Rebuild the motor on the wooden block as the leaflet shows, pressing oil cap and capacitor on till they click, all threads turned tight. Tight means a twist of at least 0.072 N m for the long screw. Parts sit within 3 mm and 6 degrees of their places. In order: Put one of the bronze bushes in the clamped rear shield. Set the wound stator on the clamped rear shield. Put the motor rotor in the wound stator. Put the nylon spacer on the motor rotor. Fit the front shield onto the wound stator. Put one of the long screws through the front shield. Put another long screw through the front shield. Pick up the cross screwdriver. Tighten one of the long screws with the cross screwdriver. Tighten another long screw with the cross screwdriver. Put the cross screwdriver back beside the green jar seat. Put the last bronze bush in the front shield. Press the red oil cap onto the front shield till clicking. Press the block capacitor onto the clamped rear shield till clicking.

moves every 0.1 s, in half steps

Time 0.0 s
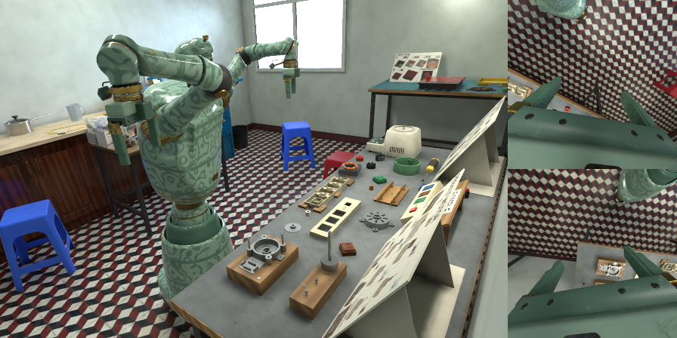C523 R427561427501600500531500595110e470527481 L538571638501600499531500595110e484525686

hold
R498500500
R492498499500502502500
R480498499499504506500 L498498500
R467496498498508512500e503522481
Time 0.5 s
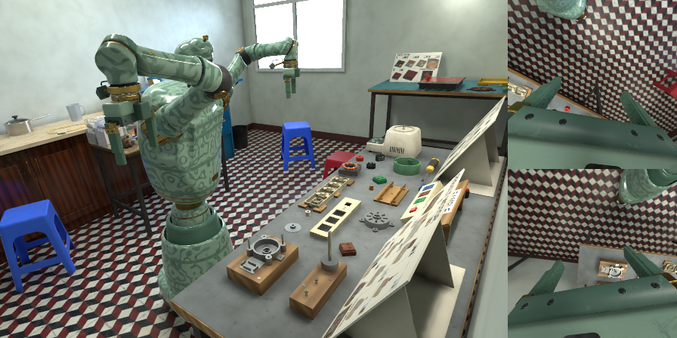C523 R425561427498600500533501594110e470528480 L538571638501600499531500595110e484525686

R455494498496510517500e504532473
R445488500497514521500e502534471
R438484503495516525500e499538466
R430476508494518531500e498552458
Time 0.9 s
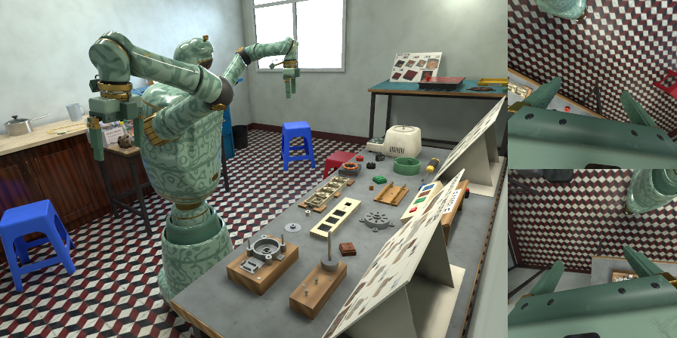C523 R414558427484599498541508591110e471535474 L538571638501600499531500595110e484525686

R425464514493520539500e496562454
R426454520494522545500e491566453
R431440528493522549500e483572448
R440426537492524556500e476578447
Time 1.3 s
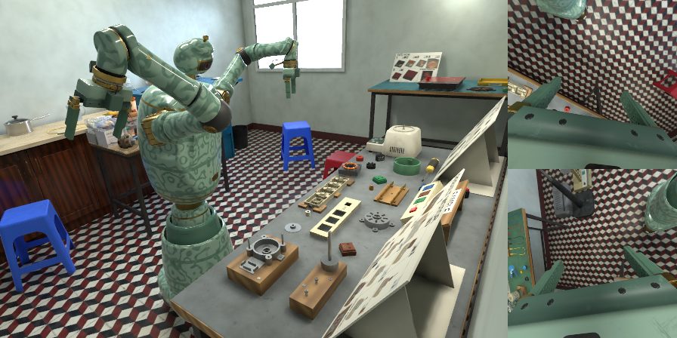C523 R398547432449586498549530582110e468548464 L538571638501600499531500595110e484526686

R456414545493526564500e468582448
R479404551494526570500e461586449
R506398558492524574500e448586449
R537396563493524580500e439586452
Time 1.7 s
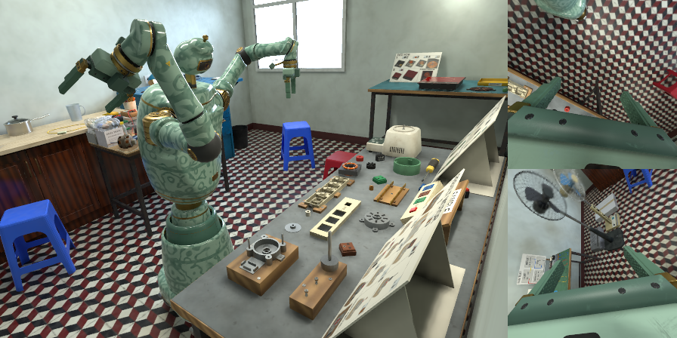C523 R395526444414550507539559571110e460566453 L538571638501600499531500595110e484525686

R572404565494526586500e427582456
R604422562494528590500e418578459
R634446560495528594500e408570462
R659480555495528598500e401558467
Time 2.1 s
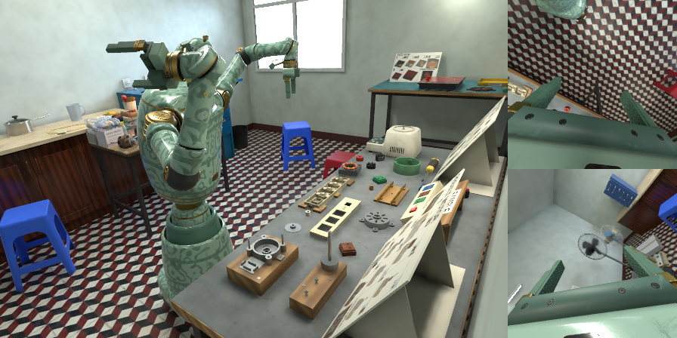C523 R420511456404487524505577563110e444582445 L538571638501600499531500595110e484526686

R673520553494530600500e391544473
R674562573479538594500e400524480
R650594608447540570500e444502488
R615604631421532539500e493486495
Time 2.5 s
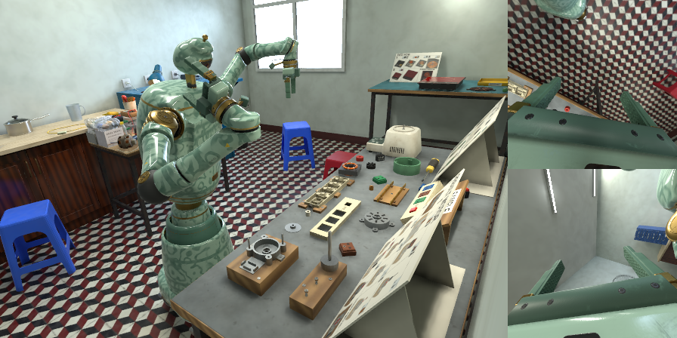C523 R454525474435448555472584547110e426588441 L538571638501600499531500595110e484525686

R589602633410524519500e526476498
R578604622406520509500e541470502
R575612603404520507500e543466504
R576616580406522507500e541460504
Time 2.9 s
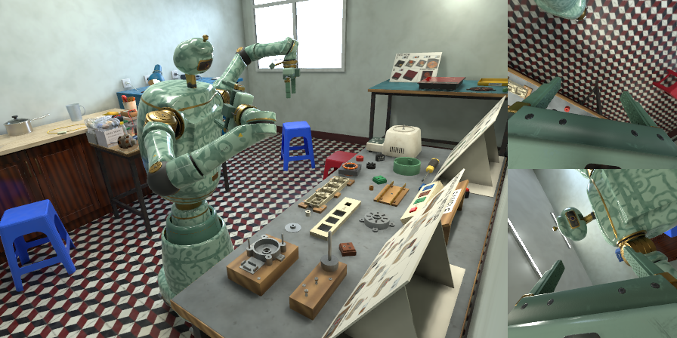C523 R471548498448491585466594490110e433582441 L538571638501600499531500595110e484525686

R577620558408524505500e539458505
R576618536409526503500e537458507
R574614512409528501500e533452507
R573604490413530498500e529452508
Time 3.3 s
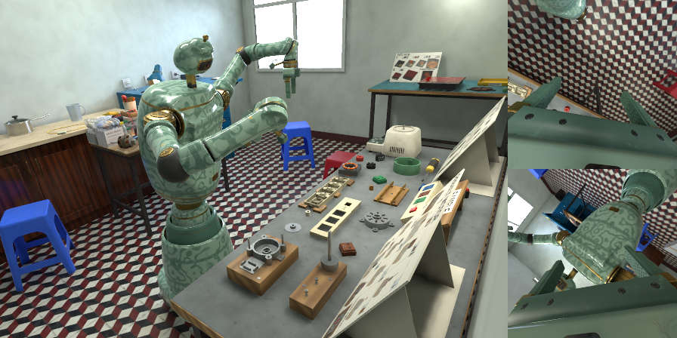C523 R487573503462544582457570443110e441574442 L538571638501600499531500595110e484525686

R571590470419530495500e525454509
R568578454424530492500e523456509
R565562442428530490500e515456508
R560546435432530489500
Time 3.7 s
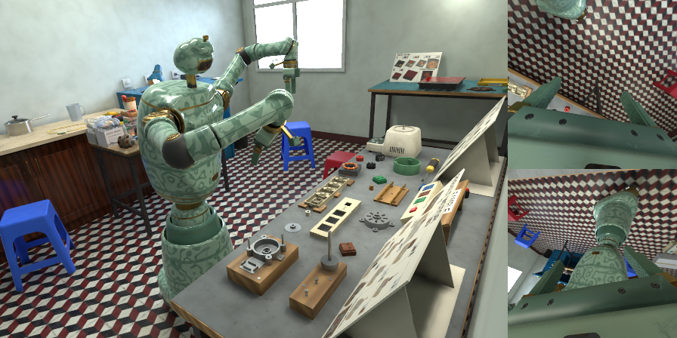C523 R501589493479582554444535425110e446565444 L538571638501600499531500595110e484525686

R555530432438528488500
R549520431444524488500
R543508433450522487500
R536500438456520488500
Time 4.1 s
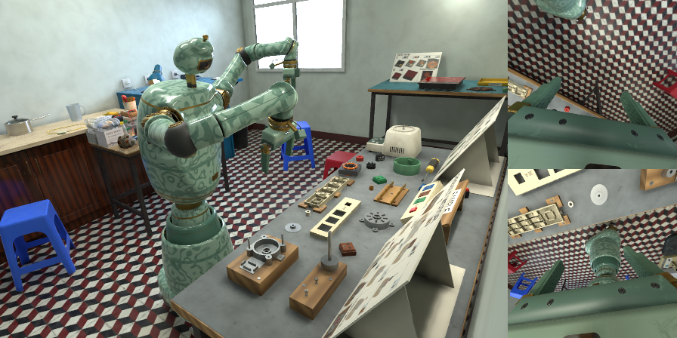C523 R510594479492597522432511427110e448558446 L538571638501600499531500595110e484525686

R529494445462516487500
R524490454470514488500
R517490465477510491500
R513492476483506494500
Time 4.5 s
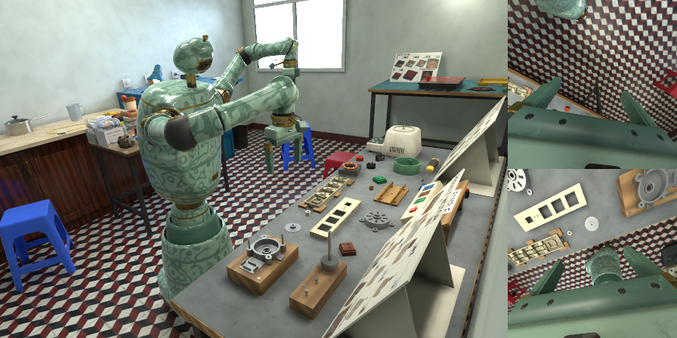C523 R514593470499600502426501432110e448554447 L538571638501600499531500595110e484525686

R507494489492504497500
hold
R500498498
hold
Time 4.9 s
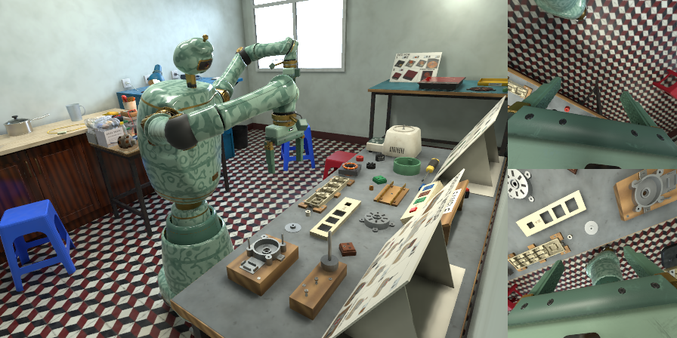C523 R515592469500600500425500433110e449553447 L538571638501600499531500595110e484525686

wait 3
R498498502
hold
R498498500
R498498500
hold
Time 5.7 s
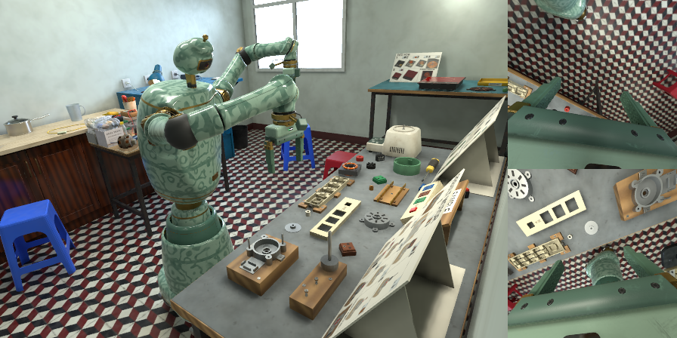C523 R515592469500600500425500433110e449553447 L538571638501600499531500595110e484525686

R498498500500500500460
R510504503500500500460
R527510506500500498460
R544518510498500498464
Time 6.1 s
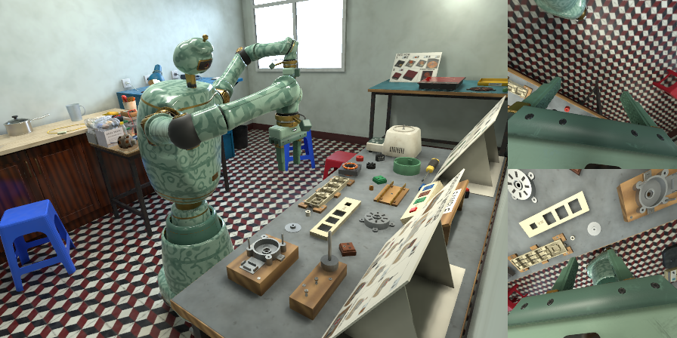C523 R519594470500600500425500433040e451554448 L538571638501600499531500595110e484525686

R559524514
R557524514
R542518510
R523508505
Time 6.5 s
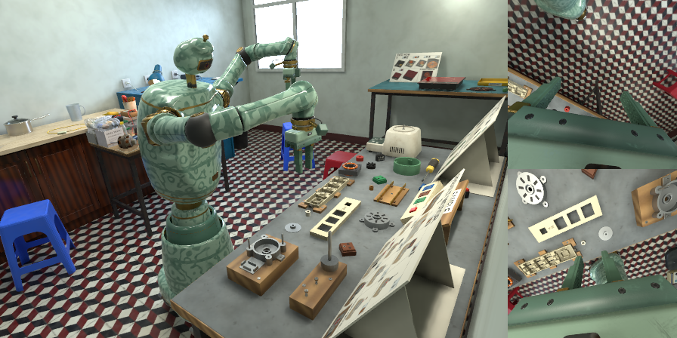C523 R529598472500600500425500433034e460555454 L538571638501600499531500595110e484525686

hold
hold
hold
B501499499
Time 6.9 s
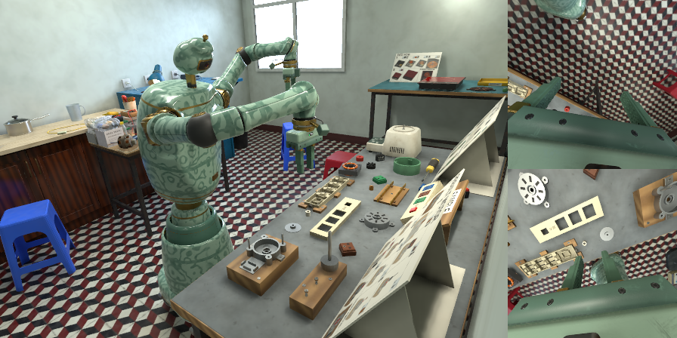C523 R530598472500600499425500433034e461555455 L538571638501600499531500595110e484525686

B503495498
B506490496
B508485493
B511480490
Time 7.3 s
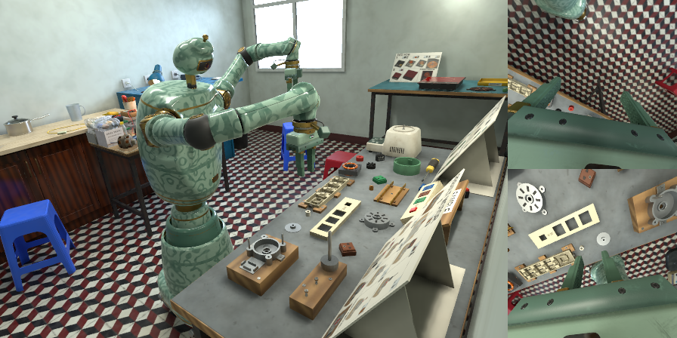C523 R529598465500600499424500435034e460555450 L540571631501600499533501595110e487525681

B514475488
B516471487
B518468485
B519465484
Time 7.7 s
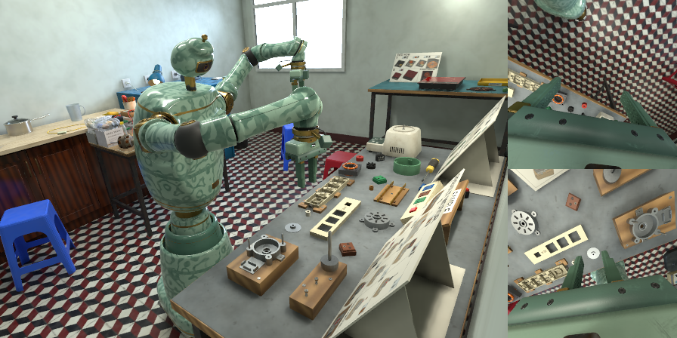C523 R527598446500600499422500438034e458555435 L545571611501600499537500593110e493525665

B521461482
B523459481
B523458480
B523457480
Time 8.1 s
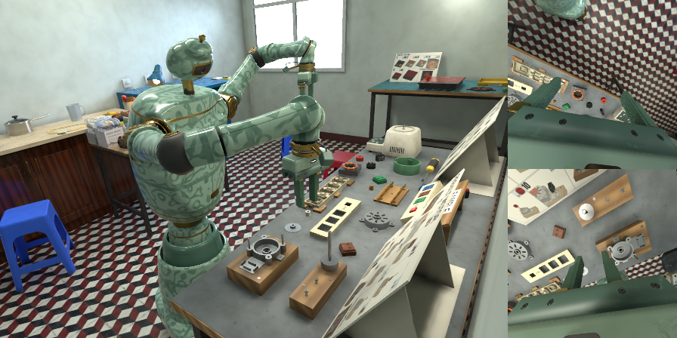C523 R523598419500600499418500442034e453555413 L550571583501600499542500591110e501525641

B524456480
B524457480
B523458481
B522460482
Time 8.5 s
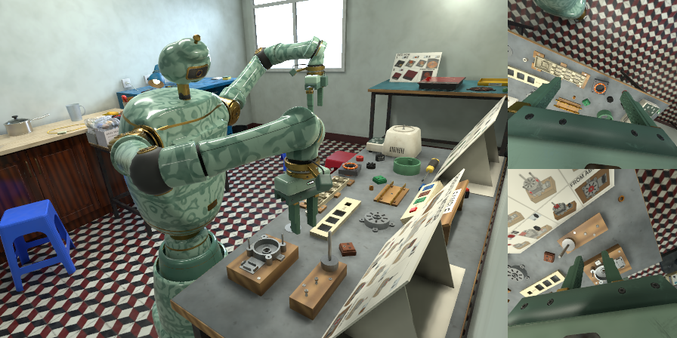C523 R517598393500600499415500447034e447555390 L554571555501600499547500588110e508525614

R498498502 B521462482
B519465484
B517469486
B515472487
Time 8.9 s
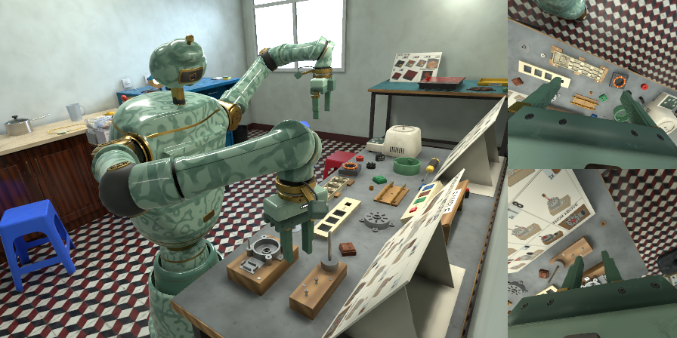C523 R511598372500600500413500451034e441555372 L555571532501600499551500586110e512525593

B513476489
B511481491
B508487493
B505492496
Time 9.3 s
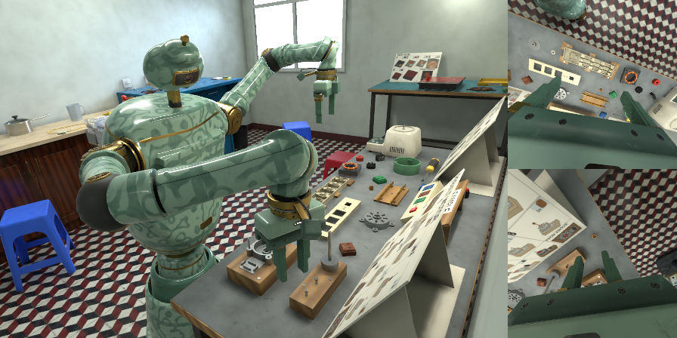C523 R507599361500600500412500453034e437555361 L556571520501600499553500585110e515525580

hold
hold
hold
R498520500
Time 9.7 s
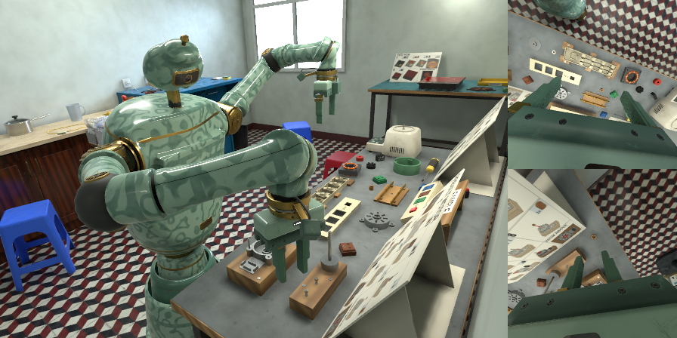C523 R507598361500600499412500453034e436555360 L556571520501600499553500585110e515525579

R496546499
R494576499
R492596499
R492606499
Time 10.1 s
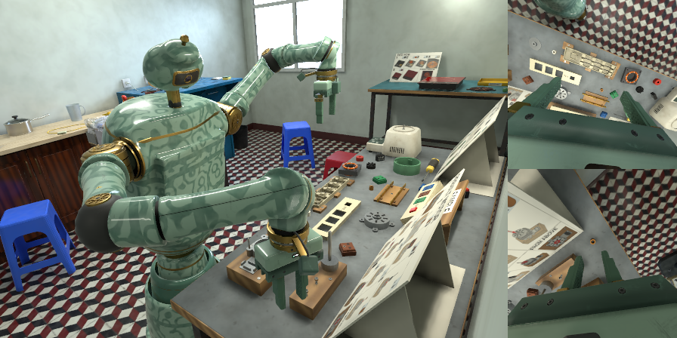C523 R506616360500600499411500454034e435564359 L556571520501600499553500585110e515525579

R492600499
R494578499
R496554499
R498526500
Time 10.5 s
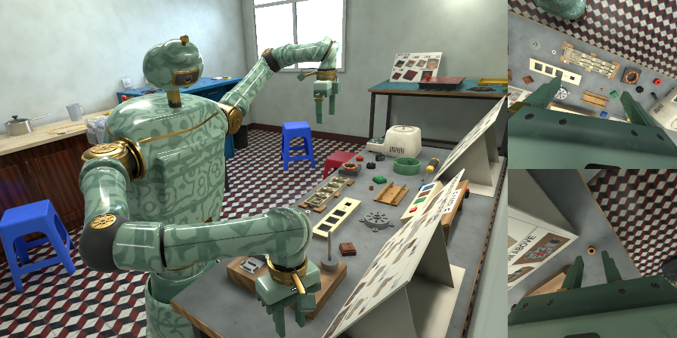C523 R505630360500600499411500454034e434573358 L556571519501600499553500585110e515525579

R498508500
hold
R498498500
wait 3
R501514504
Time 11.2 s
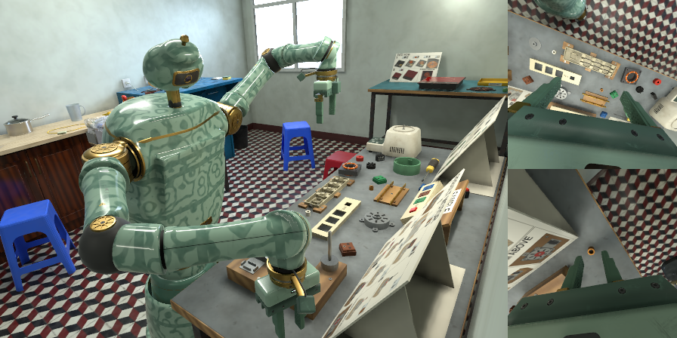C523 R505632360500600499411500454034e433574358 L556571520501600499553500585110e515525579

R501530508
R501540508502500500500
R499540504
R498532502
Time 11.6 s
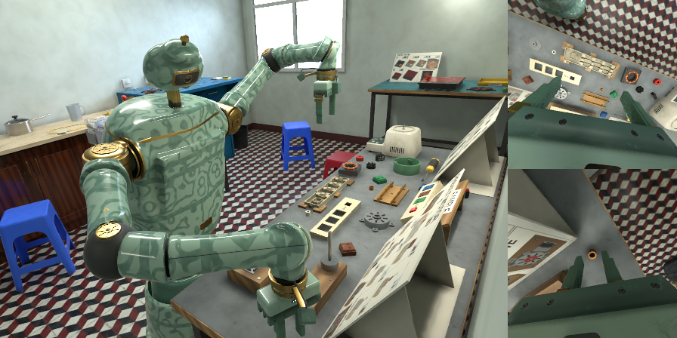C523 R505639361500600500411500454034e434578359 L556571520501600499553500585110e515525579

R500520502
R500510502
hold
hold
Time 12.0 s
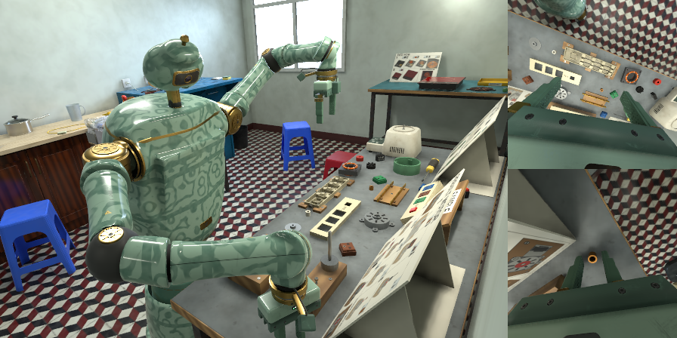C523 R505642362500600500411500454034e434580359 L556571520501600499553500585110e515525579

hold
hold
R500498500500500500466
hold
hold
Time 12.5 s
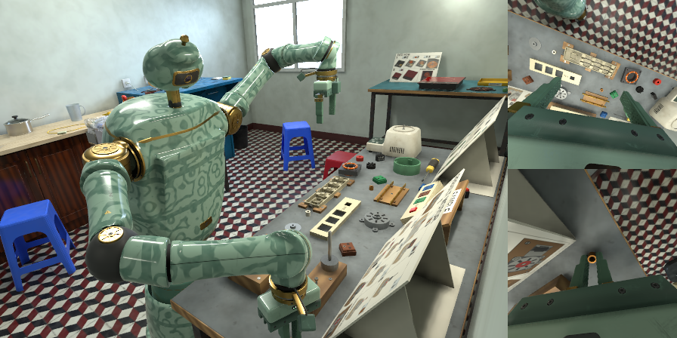C523 R505642361500600500411500454015e434580359 L556571520501600499553500585110e515525579

hold
hold
R498498500
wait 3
R500482500
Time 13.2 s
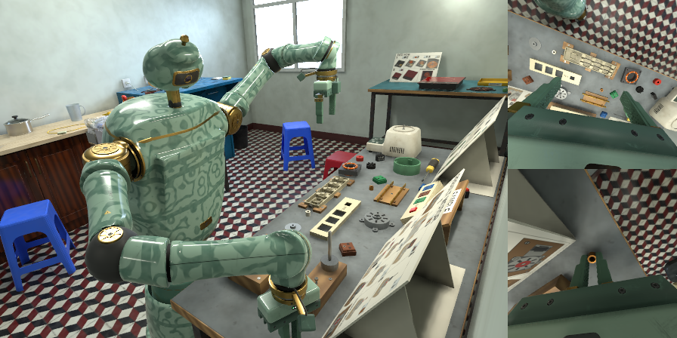C523 R505642361500600500411500454015e434580359 L556571520501600499553500585110e515525579

R499464504
R497442519
R494430541
R490428572
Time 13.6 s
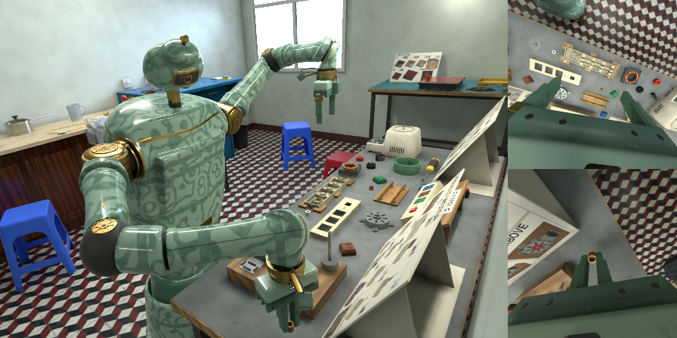C523 R505631366501600500411501454015e433574358 L556571519501600499553500585110e515525579

R485432597
R483442611
R482452620
R483462624
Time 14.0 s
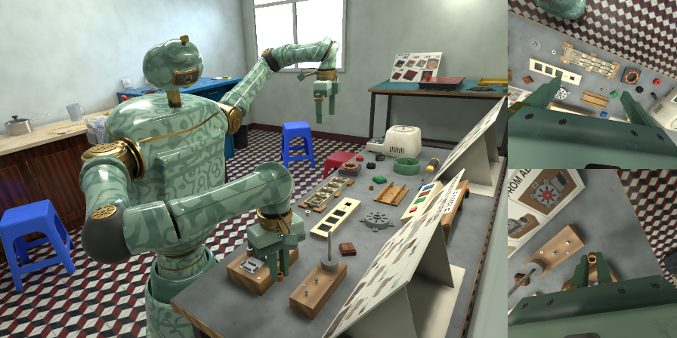C523 R502619388501600500411500454015e436569359 L555571520501600499553500585110e515525579

R483470626
R482484628
R481500624
R486526599502500500500
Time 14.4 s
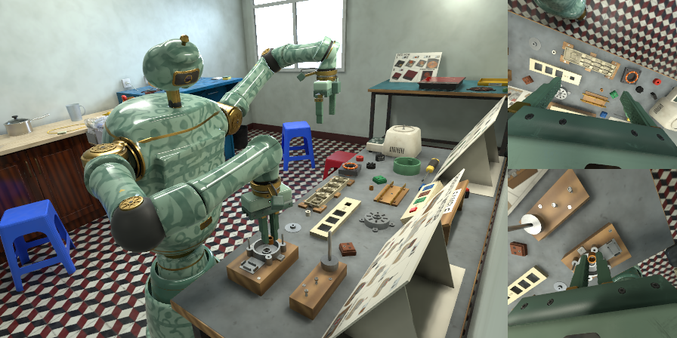C523 R498615414500600499411500454015e447569365 L555571520501600499553500585110e515525579

R491550568
R495552535
R498538512
R498520502
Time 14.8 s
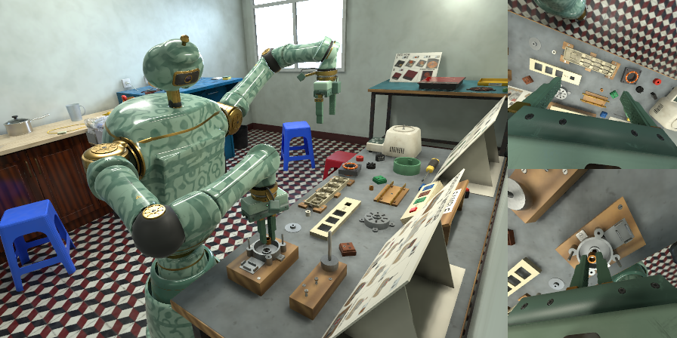C523 R497625423500600500411500454015e451576369 L556571519501600499553500585110e515525579

hold
hold
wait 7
R500498498
hold
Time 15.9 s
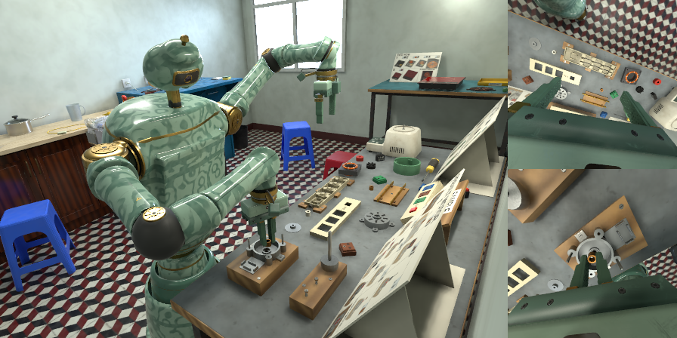C523 R497626423500600500411500454015e450577368 L556571520501600499553500585110e515525579

hold
hold
R492512503
R489524506498500500500
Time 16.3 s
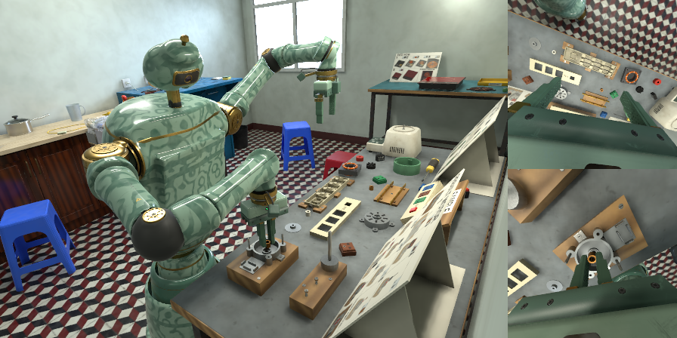C523 R497627423500600500411500454015e450577368 L556571520501600499553500585110e515525579

R491526505
R496518503
R498512500
R500508500
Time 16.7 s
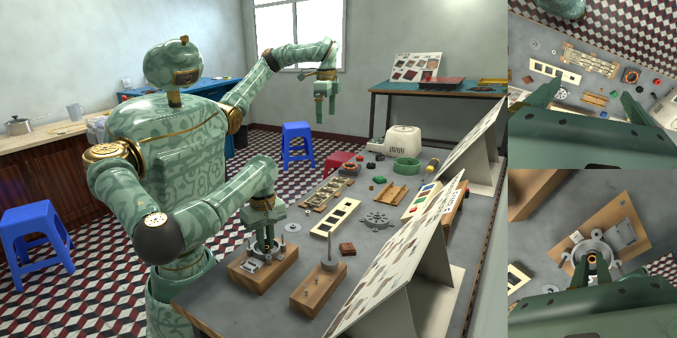C523 R496631423500600499411500454015e450580369 L556571520501600499553500585110e515525579

R500506500
hold
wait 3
R498502500500500500515
hold
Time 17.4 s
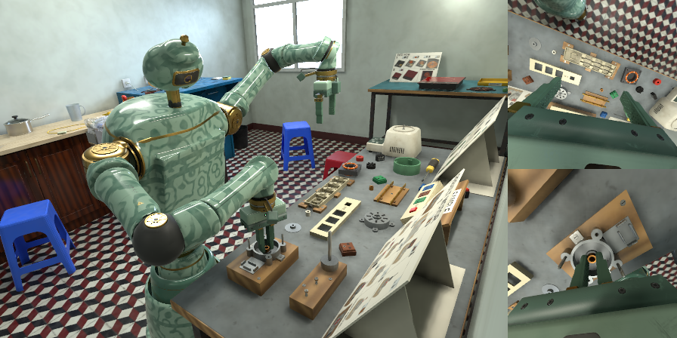C523 R496631423500600499411500454017e450580369 L555571520501600499553500585110e515525579

hold
hold
hold
hold
R500490500
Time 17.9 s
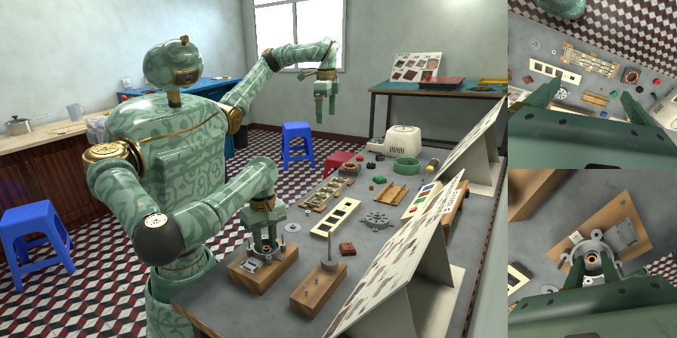C523 R496632423500600499411500454030e450580369 L556571520501600499553500585110e515525579

R500474500
R498450498
R495426497
R485420476e481458480
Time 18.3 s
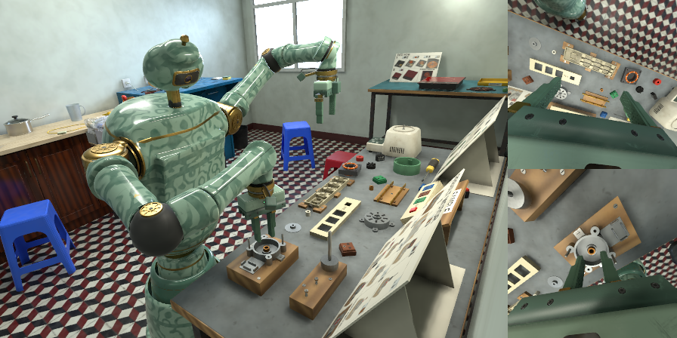C523 R495620422500600499411500454030e450574368 L556571520501600499553500585110e515525579

R463434440
R448448414
R442456405
R442458403
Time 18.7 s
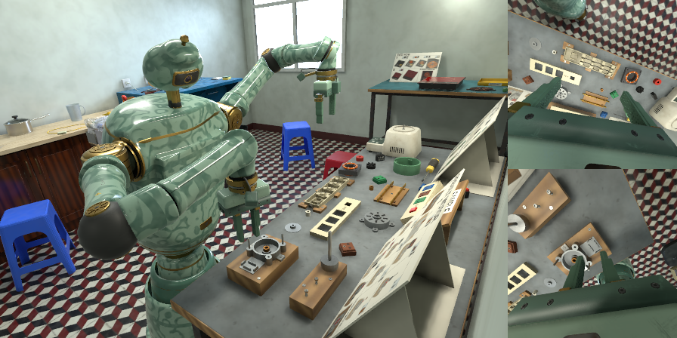C523 R485609405501600500411500454030e435567359 L555571519501600499553500585110e515525579

R440460403
R440460403
R440460403
R445462409
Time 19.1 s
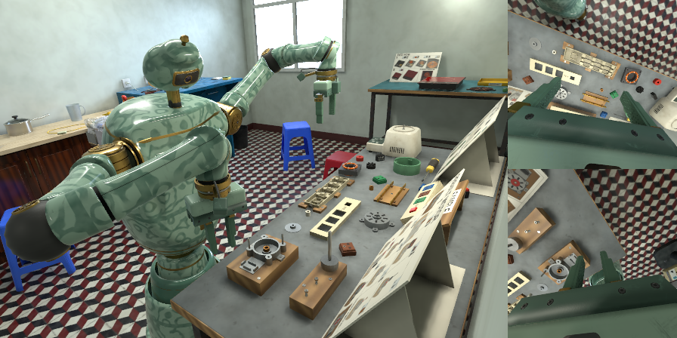C523 R472600385501600500411501454030e413562353 L555571520501600499553500585110e515525579

R450466420
R461474437
R472482456
R484490474
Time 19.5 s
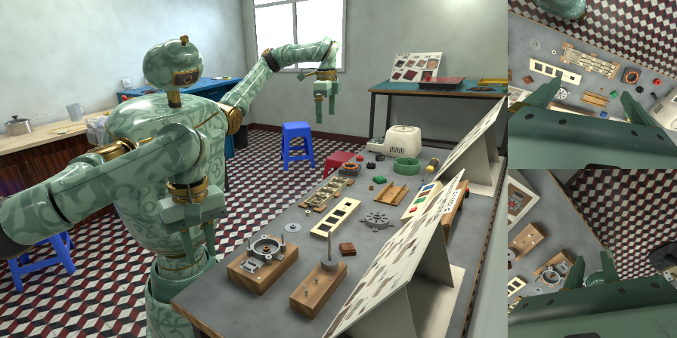C523 R465595373501600500411501453030e399559353 L555571520501600499553500585110e515525579

R492496489
hold
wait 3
L500500502
L505500509500502498500
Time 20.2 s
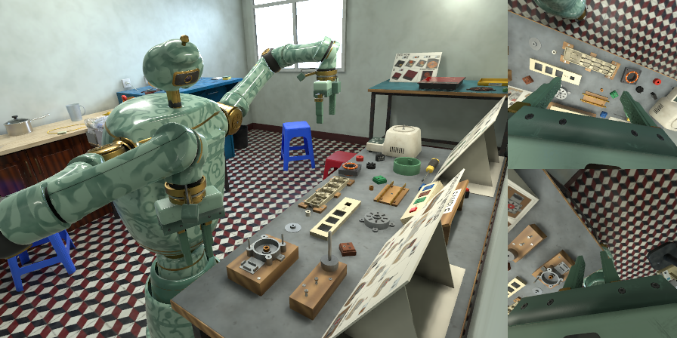C523 R465595372500600499411500453030e398559353 L556571520501600499553500585110e515525579

L516500526497504496500e492508515
L526502543495508497500e487514524
L535506560493512495500e484522532
L543514575493516493500e481532539
